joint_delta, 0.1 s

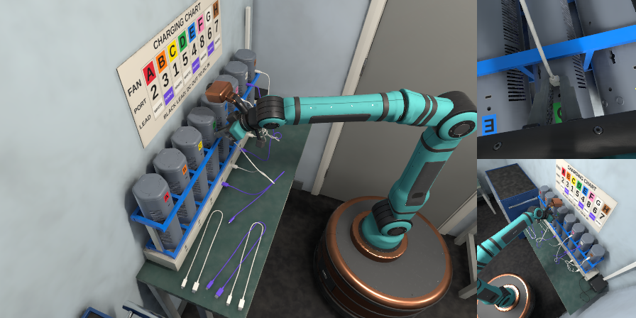R joints -30 -1 93 -25 42 34, 742 324 1107, 76 11 -64, -15 99 0, 11. Camera 308 947 1833, 33 -57 -75, -87 -50 0

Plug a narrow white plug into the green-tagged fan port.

R500500499502504499490
